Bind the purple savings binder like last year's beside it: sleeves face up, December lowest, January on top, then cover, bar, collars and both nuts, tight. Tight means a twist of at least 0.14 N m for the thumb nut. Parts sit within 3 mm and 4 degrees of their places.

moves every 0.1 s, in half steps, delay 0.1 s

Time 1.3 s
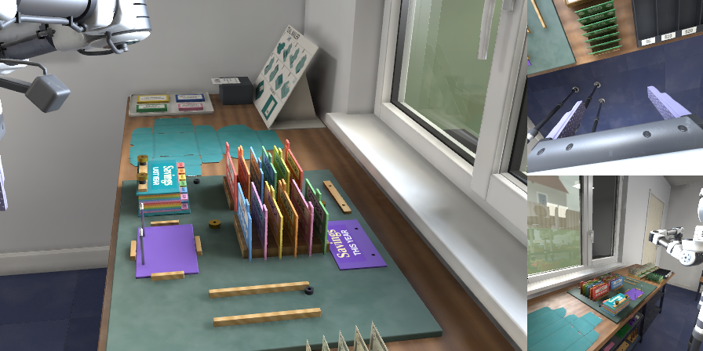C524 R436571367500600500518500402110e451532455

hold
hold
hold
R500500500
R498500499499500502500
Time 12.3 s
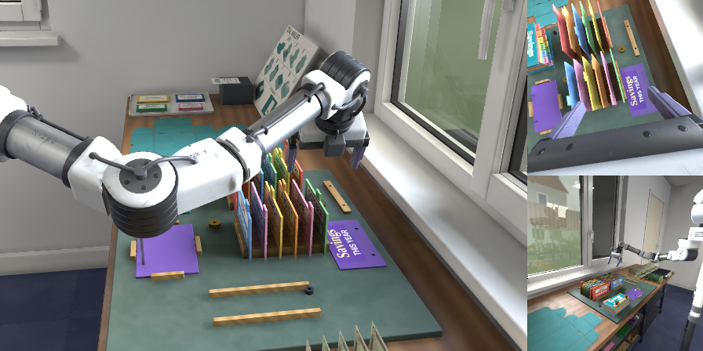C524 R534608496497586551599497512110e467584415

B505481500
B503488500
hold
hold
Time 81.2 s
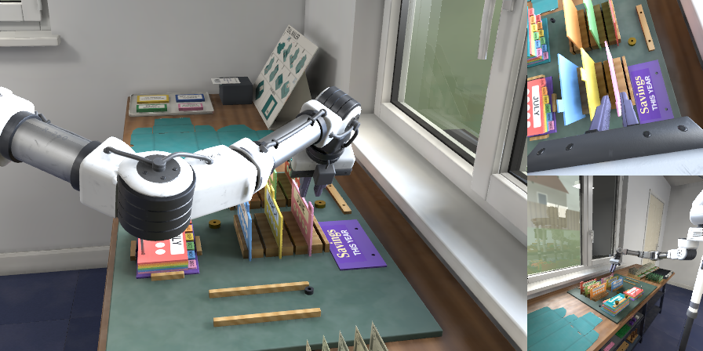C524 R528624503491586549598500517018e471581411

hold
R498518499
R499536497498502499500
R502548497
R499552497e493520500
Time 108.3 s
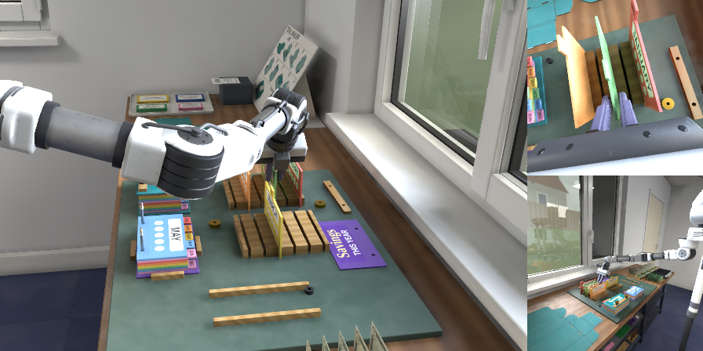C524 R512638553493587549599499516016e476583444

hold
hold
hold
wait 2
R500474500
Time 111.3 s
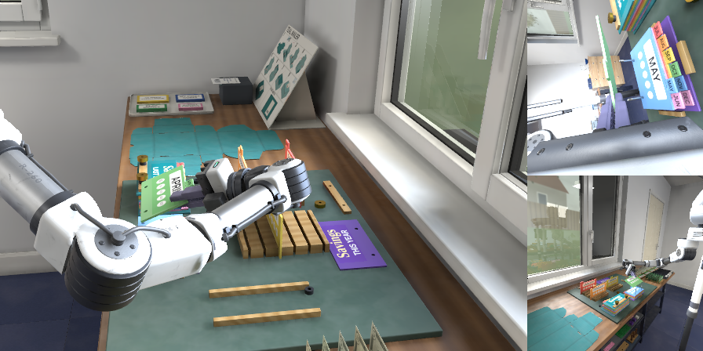C524 R463624488411529536533594505003e455601400

R494534494497498517500
R498520499e503504507
hold
hold
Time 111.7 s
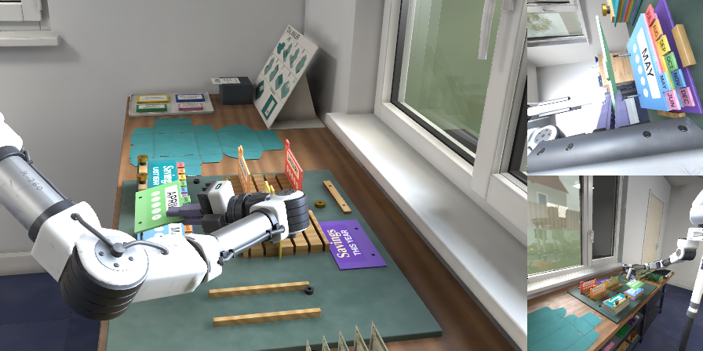C524 R462629487409523535526597504003e455604401

hold
hold
R501502498
R502506497
R504508498
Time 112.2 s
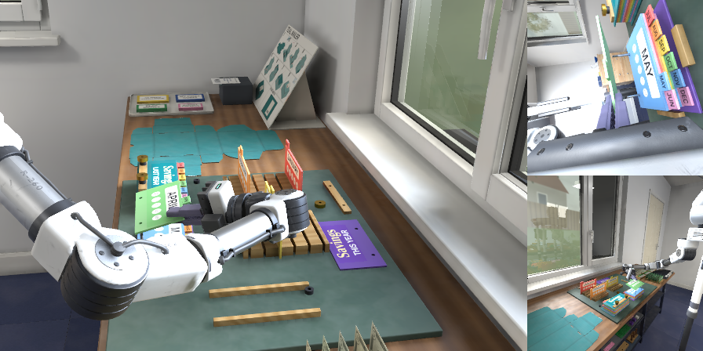C524 R462629487409523535526596504003e455604401

R503508499
R500510500
R500510500
R500512500
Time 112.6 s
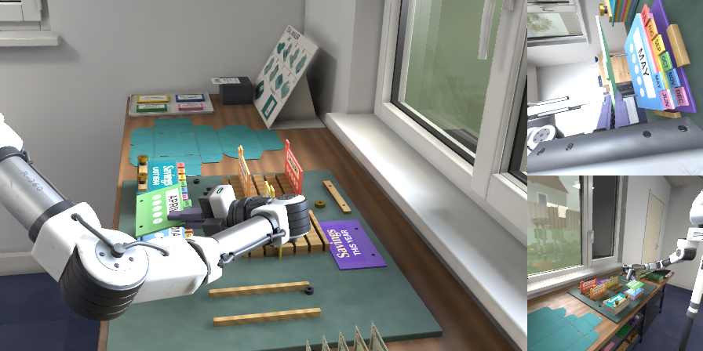C524 R462631487409523535526597504003e455605402

R500510500
R500506500
hold
hold
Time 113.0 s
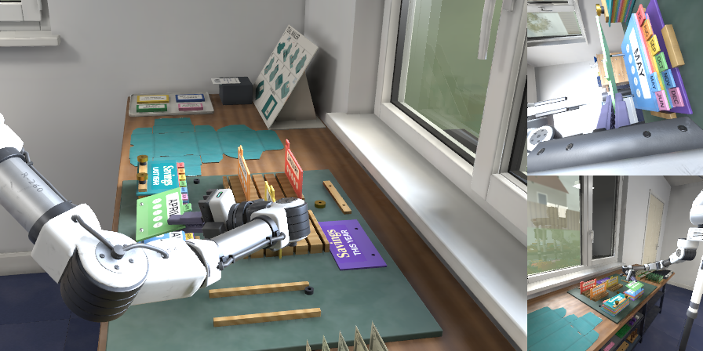C524 R462633487409523535526596504003e455605402

R500518500
R500536500
R500538500501500498500
R499532502e499504506
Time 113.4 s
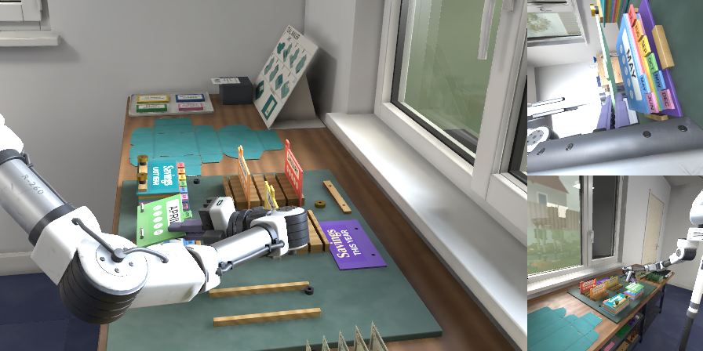C524 R462638486409523535526596505003e454607403

R499518502
hold
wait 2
R500500500500500500513
hold
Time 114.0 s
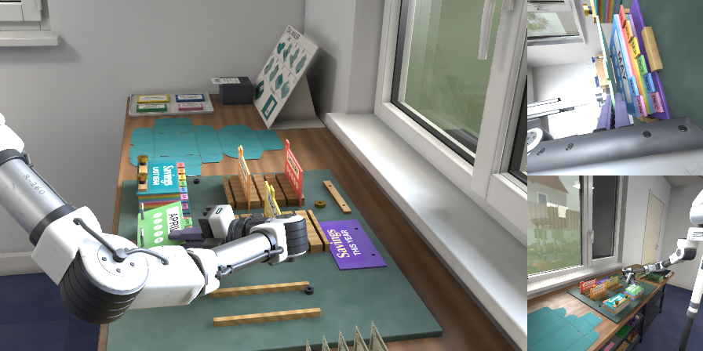C524 R462641487409524535527596505003e454607404

hold
hold
hold
hold
R512496496
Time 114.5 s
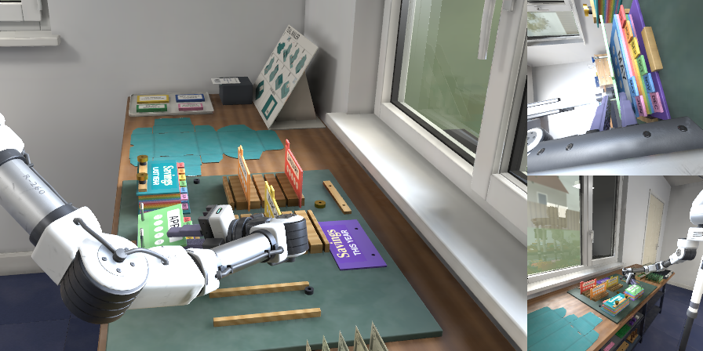C524 R462641487409524535527596505016e454607404

R532492487
R547484485500500496500
R551476490504500486500
R543470499505500477500
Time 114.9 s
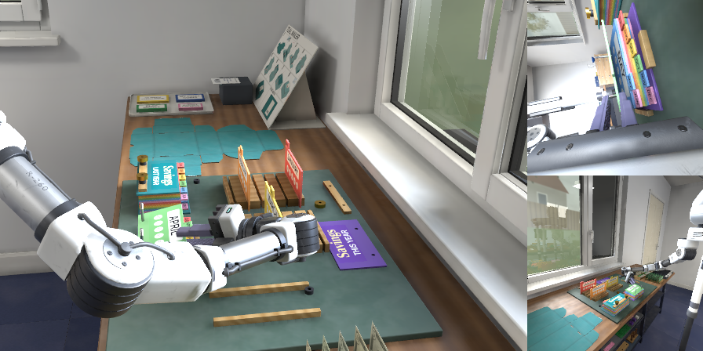C524 R470638484410526535529595505016e457604406

R528466508506500468500e515462483
R518464513506500464500
R517464515504500463500
R517464518506500464500
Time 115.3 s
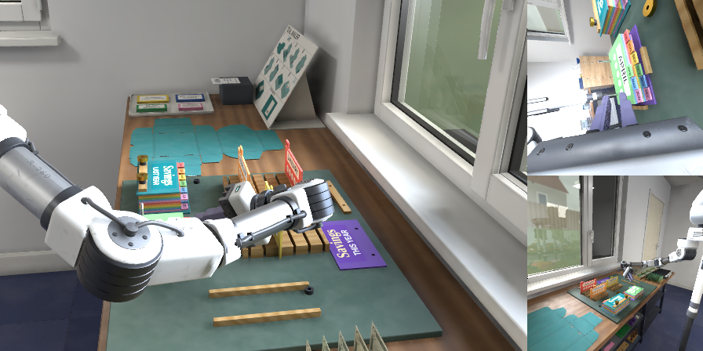C524 R476631486418545536551585509016e460596402

R517466518507500462500
R520468517507502462500e504468482
R523470517506502464500
R532476517506500464500
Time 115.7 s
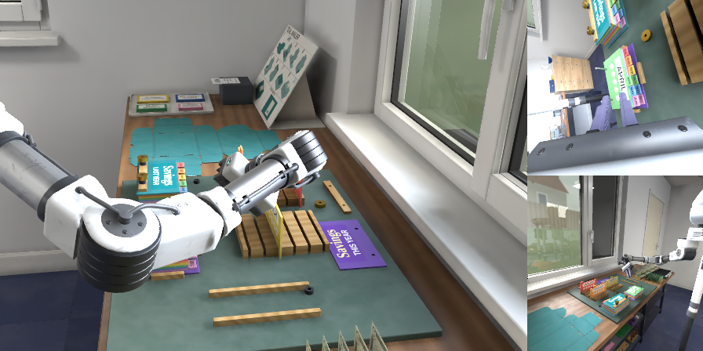C524 R481623490437567539576564513016e461590398

R540486518506500464500
R552496518506500464500
R561504519509502463500e508484503
R566508520509502463500
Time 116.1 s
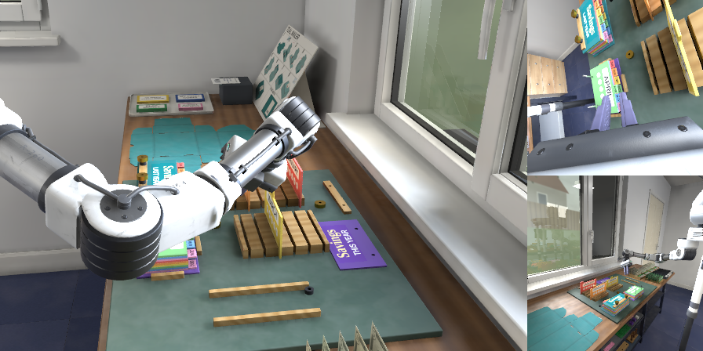C524 R490621494455579542589543515016e463586399

R569512517507502462500
R569512517506500464500
R568512519506500464500e506496506
R559508518506502468500e503496502
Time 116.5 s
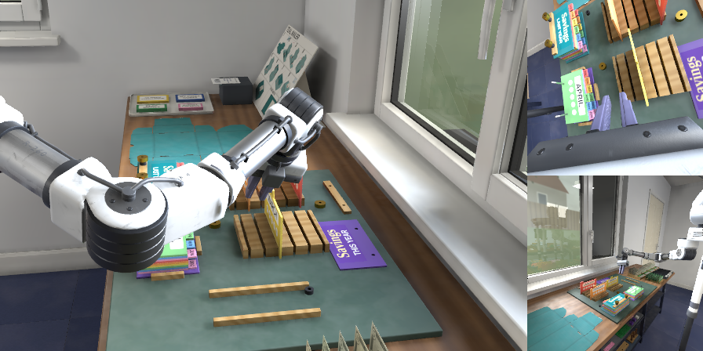C524 R505623498478586547597516517016e464585400

R545506511505502477500e502500504
R526504507504500486500
R511502502503500492500
hold
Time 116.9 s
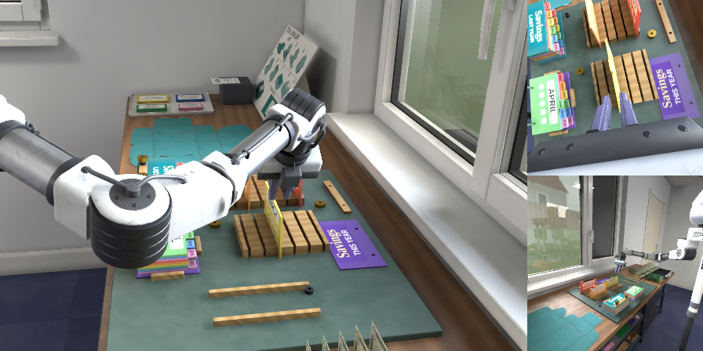C524 R514624500491586549599501517016e464585401

R500500500
hold
hold
hold
R498518499
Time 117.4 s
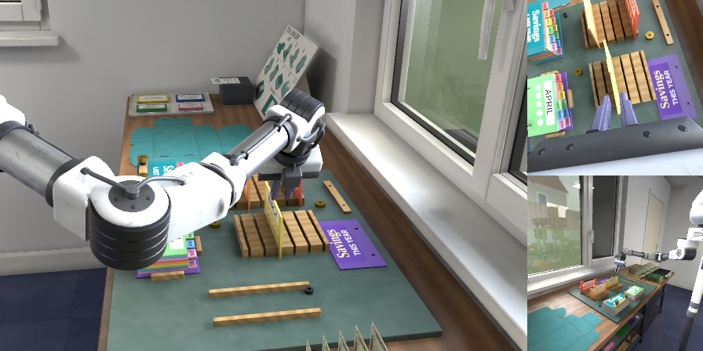C524 R514624500492586550599500517016e464585400

R499536502
R499550502498500499500
R499554502
R500546500e494516501
